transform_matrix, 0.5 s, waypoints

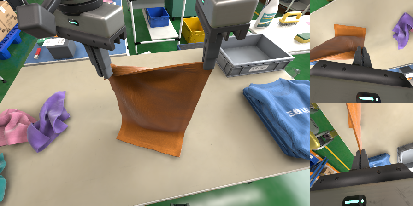R 349 -105 345, 0 -14 -99, 100 -1 0, 2. L 351 107 320, 0 0 -100, 39 92 0, 4. Base. Head 0 53. Camera 115 0 518, 60 0 -80, 0 -100 0
right matrix: 0.007 1.000 -0.002 0.349 0.990 -0.007 -0.138 -0.105 -0.138 -0.001 -0.990 0.345; gripper: 0.002
left matrix: -0.921 0.390 -0.004 0.351 0.390 0.921 0.001 0.107 0.004 -0.001 -1.000 0.320; gripper: 0.004
base: 0.000 0.000 0.000
head: 0.001 0.922

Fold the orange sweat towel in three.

right matrix: 0.005 1.000 0.001 0.394 0.990 -0.005 -0.139 -0.105 -0.139 0.002 -0.990 0.302; gripper: 0.000
left matrix: -0.920 0.391 0.000 0.396 0.391 0.920 0.003 0.108 0.001 0.002 -1.000 0.280; gripper: 0.000
base: 0.000 0.000 -0.001
